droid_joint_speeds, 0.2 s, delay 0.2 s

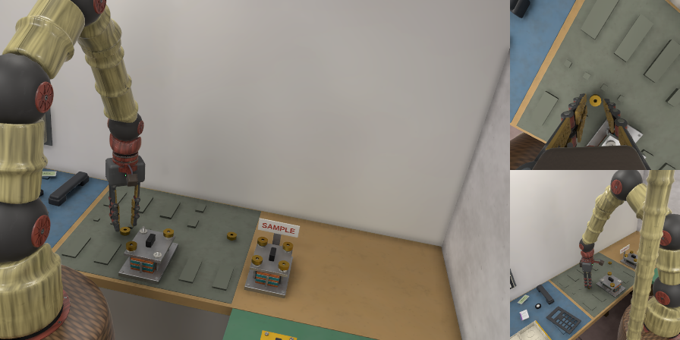R joints -20 12 37 102 0 29 -37, 482 163 48, 0 0 -100, 84 -54 0, 35. Torso joints 206. Base. Camera -430 -691 883, 78 41 -47, 52 -85 12

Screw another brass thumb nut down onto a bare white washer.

[0.01, 0.02, 0.01, -0.01, 0.00, -0.02, -0.01, 0.73, 0.000, 0.000, 0.000, 0.00]
